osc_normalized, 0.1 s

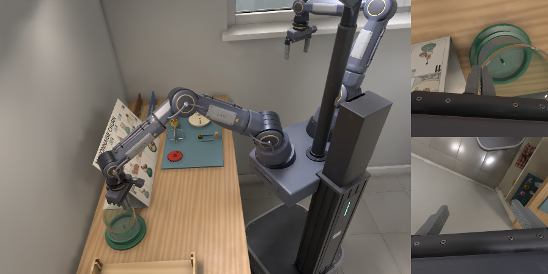R 381 -230 338, 0 0 -100, 0 100 0, 110. L 175 758 95, 0 0 -100, -69 72 0, 4. Base. Camera -600 794 1001, 68 -34 -65, -50 -86 -7

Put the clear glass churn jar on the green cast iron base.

[0.000, 0.000, 0.000, 0.000, 0.000, 0.000, -1.00, 0.002, -0.001, -0.013, 0.000, 0.000, 0.000, 1.00, 0.000, 0.000, 0.000]
